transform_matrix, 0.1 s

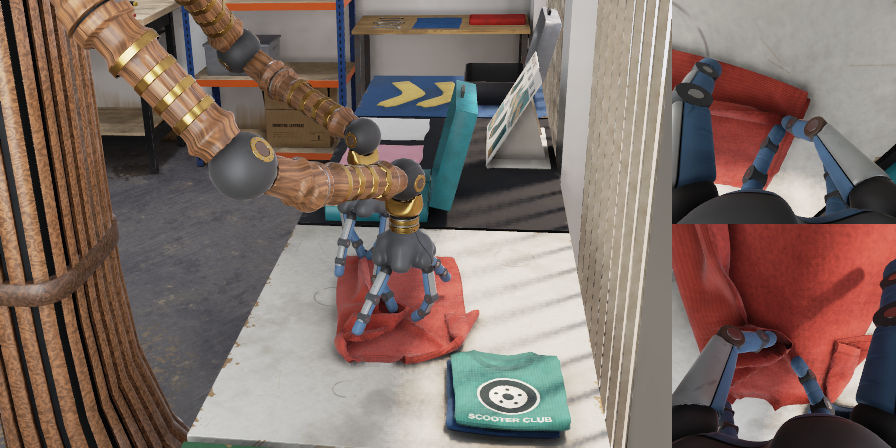R 615 41 34, 0 0 -100, 83 -56 0, 39, tips 0 -29 179, 145 0 158, -1 30 178, -146 0 157. L 508 321 32, 0 0 -100, -91 43 0, 0, tips 0 9 180, 116 0 177, 0 -10 179, -116 0 177. Base. Camera 716 -1584 911, -13 91 -39, 99 13 -3
right matrix: 0.563 0.826 -0.002 0.615 0.826 -0.563 0.000 0.041 -0.001 -0.002 -1.000 0.034; gripper: 0.039; thumb: 0.000 -0.029 0.179; index: 0.145 0.000 0.158; middle: -0.001 0.030 0.178; ring: -0.146 0.000 0.157
left matrix: -0.425 -0.905 0.001 0.508 -0.905 0.425 -0.002 0.321 0.001 -0.002 -1.000 0.032; gripper: 0.000; thumb: 0.000 0.009 0.180; index: 0.116 0.000 0.177; middle: 0.000 -0.010 0.179; ring: -0.116 0.000 0.177
base: 0.000 0.000 0.000

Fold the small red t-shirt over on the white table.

right matrix: 0.564 0.826 -0.002 0.615 0.826 -0.564 0.000 0.041 -0.001 -0.002 -1.000 0.033; gripper: 0.034; thumb: 0.000 -0.026 0.179; index: 0.146 0.000 0.157; middle: 0.000 0.027 0.179
left matrix: -0.427 -0.904 0.002 0.508 -0.904 0.427 -0.001 0.321 0.000 -0.002 -1.000 0.032; thumb: 0.000 -0.025 0.155; middle: 0.000 0.035 0.141
